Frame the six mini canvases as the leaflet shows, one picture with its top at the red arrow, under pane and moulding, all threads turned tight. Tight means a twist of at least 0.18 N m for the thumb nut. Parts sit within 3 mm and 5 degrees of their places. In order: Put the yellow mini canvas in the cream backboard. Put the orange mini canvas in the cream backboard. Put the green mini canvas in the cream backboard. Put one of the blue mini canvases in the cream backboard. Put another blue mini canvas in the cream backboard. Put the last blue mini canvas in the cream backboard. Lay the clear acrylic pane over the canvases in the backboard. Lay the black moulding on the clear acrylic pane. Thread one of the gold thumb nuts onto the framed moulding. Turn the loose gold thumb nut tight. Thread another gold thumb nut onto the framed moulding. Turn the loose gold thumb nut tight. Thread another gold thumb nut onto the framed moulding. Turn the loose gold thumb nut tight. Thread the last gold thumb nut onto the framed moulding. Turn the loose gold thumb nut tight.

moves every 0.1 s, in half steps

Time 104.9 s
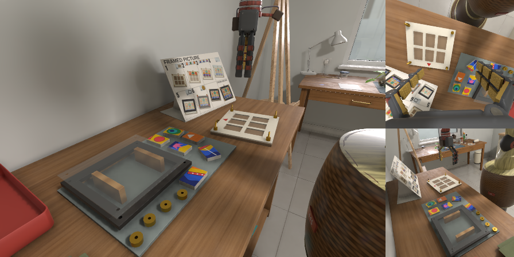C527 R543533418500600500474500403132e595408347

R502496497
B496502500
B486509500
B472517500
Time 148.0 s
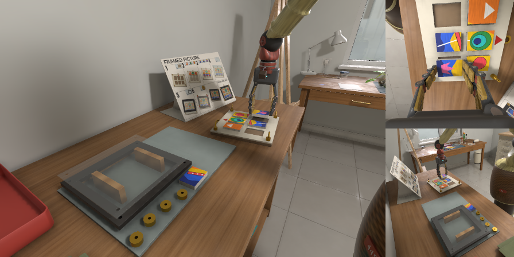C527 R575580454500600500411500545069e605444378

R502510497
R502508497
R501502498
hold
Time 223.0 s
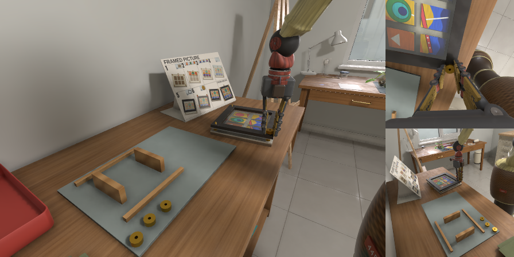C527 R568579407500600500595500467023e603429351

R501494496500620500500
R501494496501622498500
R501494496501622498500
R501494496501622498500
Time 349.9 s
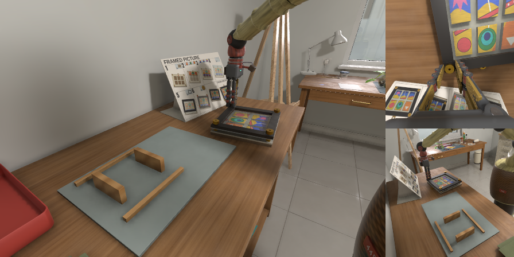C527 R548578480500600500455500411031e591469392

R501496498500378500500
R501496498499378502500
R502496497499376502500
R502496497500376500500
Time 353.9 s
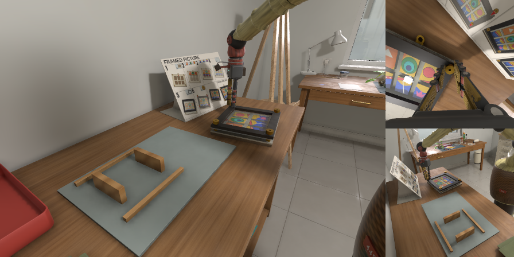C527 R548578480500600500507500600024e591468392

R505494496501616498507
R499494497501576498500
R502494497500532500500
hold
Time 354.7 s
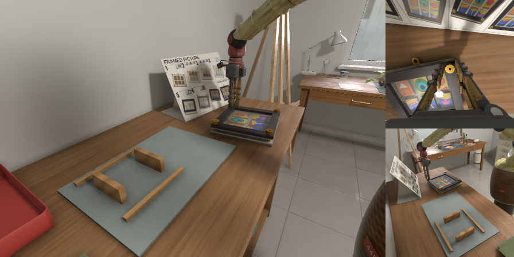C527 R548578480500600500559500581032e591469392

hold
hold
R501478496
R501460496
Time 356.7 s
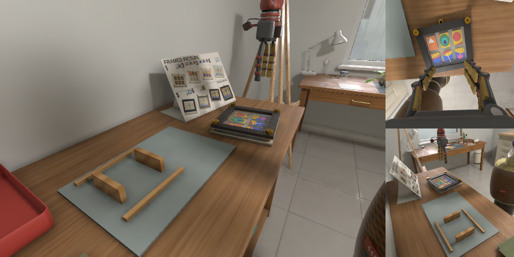C527 R566538442500600500559500581080e608423357

hold
hold
hold
hold
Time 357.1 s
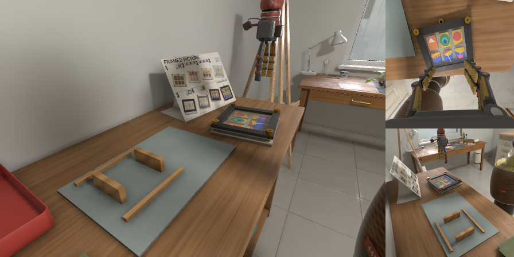C527 R566538441500600500559500581080e608424356

hold
hold
hold
hold
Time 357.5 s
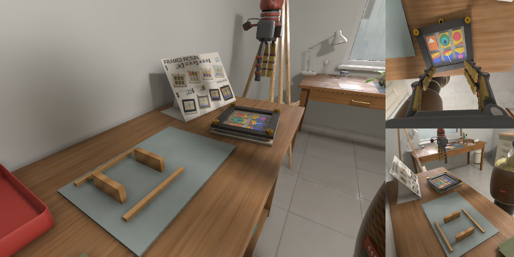C527 R566538441500600500559500581080e608424356

hold
hold
hold
hold
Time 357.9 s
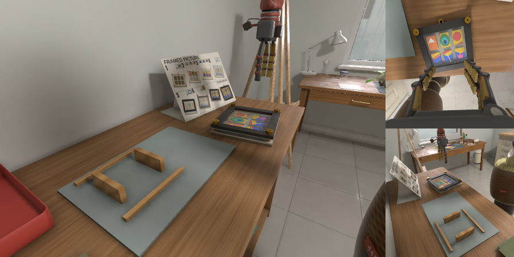C527 R566538441500600500559500581080e608424356

done
